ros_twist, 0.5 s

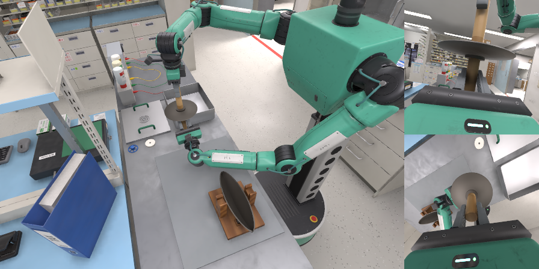R 614 -200 400, -1 0 -100, -28 -96 1, 25. L 612 -204 255, 0 -92 38, -100 0 2, 25. Base. Camera 751 574 942, -20 -67 -72, -94 34 -6

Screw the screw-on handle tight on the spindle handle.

right_twist: {linear: {x: -0.001, y: 0.000, z: 0.000}, angular: {x: -0.03, y: 0.01, z: -2.08}}
right_gripper: {position: 0.000}
left_twist: {linear: {x: 0.000, y: 0.000, z: 0.000}, angular: {x: 0.00, y: 0.00, z: 0.00}}
left_gripper: {position: 0.000}
cmd_vel: {linear: {x: 0.000, y: 0.000}, angular: {z: 0.000}}
